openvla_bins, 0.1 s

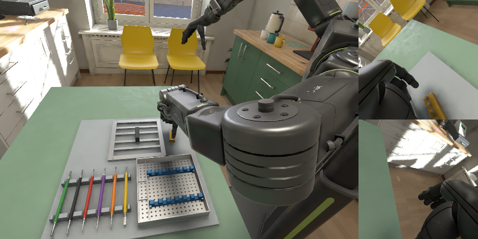R 59 -308 767, -9 79 61, -83 -40 39, 81, tips 13 -10 103, 18 89 104, 3 90 105, -11 90 102, -24 88 86. L -22 30 656, -9 79 61, 8 62 -78, 41, tips 12 -2 104, 13 -76 105, 5 -37 63, -8 -34 55, -18 -33 50. Base. Camera 481, 9 -79 -61

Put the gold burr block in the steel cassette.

128 128 128 128 128 128 255 128 128 128 128 128 128 128 128 128 128 128 128 128 128 128 127 133 132 128 129 129 131 128 128 128 128 128 128 128 128 128 128 128 128 128 128 128 128 128 128
